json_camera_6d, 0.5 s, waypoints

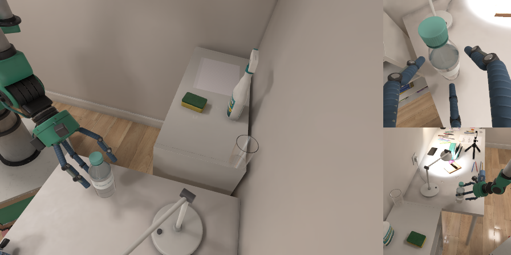R -285 135 657, 53 79 31, -10 42 -90, 104. Camera 619, 15 -66 -74
{"arm": {"position": [-0.285, 0.135, 0.657], "rotation": [0.841, -0.446, -0.305, -0.102, 0.423, -0.900], "gripper": 0.104}}

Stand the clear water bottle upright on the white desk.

{"arm": {"position": [-0.313, 0.089, 0.636], "rotation": [0.843, -0.443, -0.306, -0.102, 0.428, -0.898], "gripper": 0.104}}
